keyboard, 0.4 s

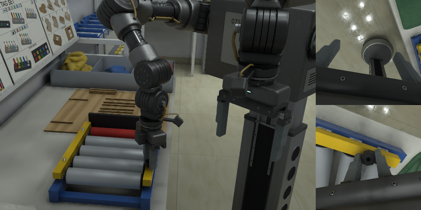R -5 590 936, 0 100 0, 47 0 -88, 27. L 178 320 590, 0 100 0, -68 0 73, 110. Base. Camera 691, 1 39 92, 100 -3 0

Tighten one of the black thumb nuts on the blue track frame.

R> a1 e11 x27
